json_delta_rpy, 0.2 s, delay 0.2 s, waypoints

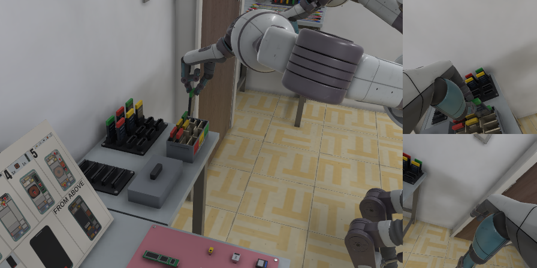R 602 -5 240, 0 0 -100, 100 0 0, 119, tips 21 -14 152, 30 130 154, 6 130 155. L 723 359 186, 15 5 -99, -90 -40 -15, 0, tips 21 -46 153, 24 -70 155, 9 -56 79. Base. Camera 84 1313 738, 45 -72 -53, -83 -55 4

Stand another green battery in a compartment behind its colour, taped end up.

{"right": {"position": {"x": -0.6, "y": -0.2, "z": 0.4}}, "left": {"position": {"x": -0.4, "y": -0.7, "z": 0.0}, "rotation": {"roll": 0.0, "pitch": 0.2, "yaw": 0.0}, "thumb": {"thumb_x": 0.9, "thumb_y": -7.4, "thumb_z": -2.1}, "index": {"index_x": 1.1, "index_y": 7.5, "index_z": -2.2}, "middle": {"middle_x": 0.0, "middle_y": 0.0, "middle_z": -0.1}}, "base": {"forward": -0.2, "left": 0.0, "turn_left": 0.0}}
